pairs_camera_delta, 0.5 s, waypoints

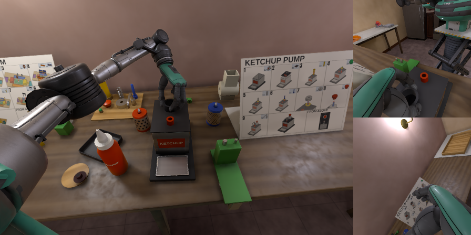R 383 -173 58, -57 -23 79, 82 -21 53, 96, tips 15 -12 123, 21 106 124, 4 106 125, -13 107 122, -28 104 102. L -29 -42 554, -20 92 33, -80 -35 48, 32, tips 15 -23 124, 23 -67 125, 6 -74 125, -10 -43 56, -22 -42 51. Base. Head 22 39. Camera 518, -4 -71 -70

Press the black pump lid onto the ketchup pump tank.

R: position x=+0 y=+0 z=+0 | L: position x=+1 y=+1 z=+2 rotation rx=+0.0 ry=-0.1 rz=+0.0 grip=-15 thumb thumb_x=+3 thumb_y=-30 thumb_z=-11 index index_x=-1 index_y=+8 index_z=-2 middle middle_x=-1 middle_y=+22 middle_z=-8 ring ring_x=+0 ring_y=+0 ring_z=+0 little little_x=+0 little_y=+0 little_z=+0 | base forward=+0 left=+0 turn_left=+0.0
